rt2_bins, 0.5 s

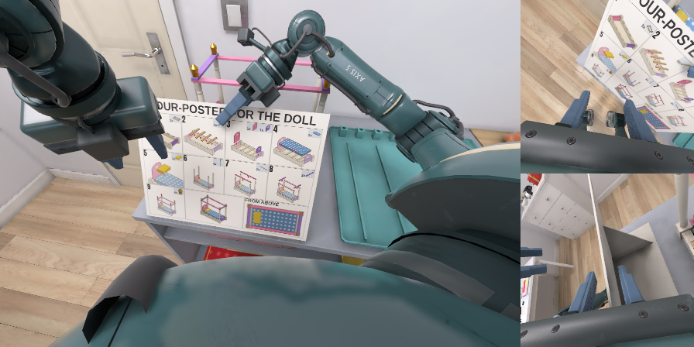R 461 -138 243, 10 76 -64, 70 -52 -50, 35. L 380 28 277, 35 -4 -94, -12 -99 -1, 54. Base. Head -27 49. Camera 99 -35 494, 58 -29 -76, -45 -89 0

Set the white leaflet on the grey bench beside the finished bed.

0 132 82 172 128 128 128 167 128 128 128 128 128 128 130 128 128 128 128 128
